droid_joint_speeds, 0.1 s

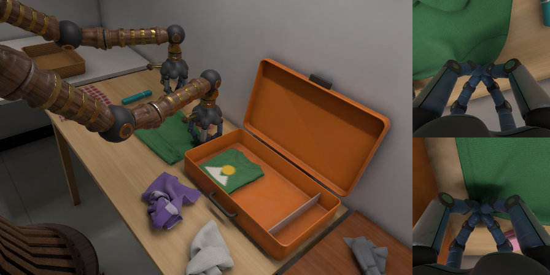R joints -7 38 -5 59 3 -96 -35, 797 -127 15, 0 0 -100, 69 72 0, 11, tips 0 -18 172, 13 -1 169, -1 12 169, -13 0 169. L joints 18 52 -55 60 41 -94 -39, 825 151 87, 0 0 -100, -39 92 0, 5, tips 0 13 174, 10 2 173, 1 -11 173, -11 1 173. Torso joints 410. Base. Camera 101 -931 850, 52 59 -61, 79 -61 8

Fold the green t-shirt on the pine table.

[0.00, 0.00, 0.00, -0.03, 0.00, 0.03, 0.00, 0.91, 0.000, -0.020, 0.018, 0.036, 0.001, 0.025, 0.003, 0.039, 0.025, -0.035, -0.001, 0.023, 0.00, 0.00, 0.00, 0.00, 0.00, 0.00, 0.00, 1.00, 0.000, 0.000, 0.000, 0.000, 0.000, 0.000, 0.000, 0.000, 0.000, 0.000, 0.000, 0.000, 0.000, 0.000, 0.000, 0.00]
